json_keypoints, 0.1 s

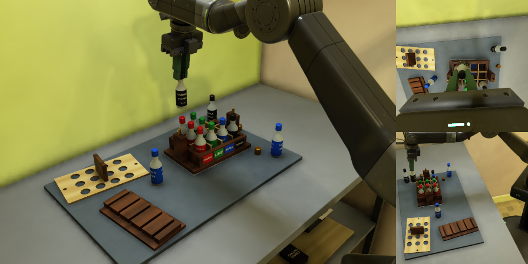R 537 -580 249, 10 -9 -99, -67 -74 0, 16. Base. Camera 396 431 621, 8 -87 -48, -100 -8 -2
{"arm": {"points": [524.7, -568.9, 368.3, 549.1, -566.3, 249.5, 524.8, -593.3, 249.5]}, "base": [0.0, 0.0, 0.000]}

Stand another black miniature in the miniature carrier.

{"arm": {"points": [475.4, -592.3, 367.2, 497.2, -592.6, 248.3, 477.7, -614.3, 248.3]}, "base": [0.0, 0.2, 0.000]}
